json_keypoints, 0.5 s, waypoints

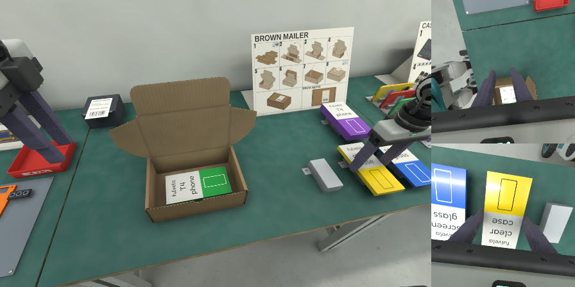R 429 -513 44, 0 0 -100, -5 100 0, 86. L 420 246 248, -1 0 -100, 100 7 -1, 35. Base. Camera 148 -10 518, 67 -9 -74, -13 -99 0
{"right": {"points": [428.8, -512.8, 163.6, 431.5, -566.1, 43.8, 426.3, -460.1, 43.5]}, "left": {"points": [421.1, 246.8, 367.8, 447.5, 248.4, 247.6, 393.1, 244.6, 248.0]}, "base": [0.0, 0.0, 0.000]}

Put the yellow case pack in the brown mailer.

{"right": {"points": [428.4, -490.3, 221.9, 433.9, -538.0, 101.9, 423.3, -442.9, 101.8]}, "base": [0.1, -0.2, -0.001]}
